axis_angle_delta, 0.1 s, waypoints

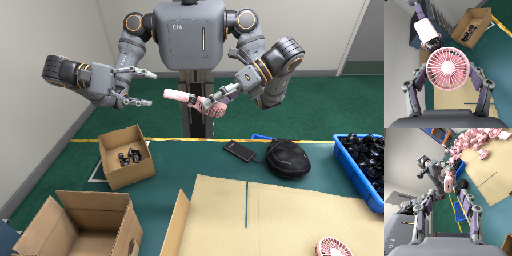R 504 -76 398, -2 97 -25, 52 -20 -83, 58. L 496 90 339, 20 -81 -55, -77 22 -60, 84. Camera 992 96 660, -78 -10 -62, -8 100 -5

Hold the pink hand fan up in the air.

right position: -0.3 4.0 -1.0; rotation: 0.00 -0.65 -0.76 0.2
left position: 0.0 0.0 0.1; rotation: -0.42 0.24 0.87 0.2; gripper: 7.4
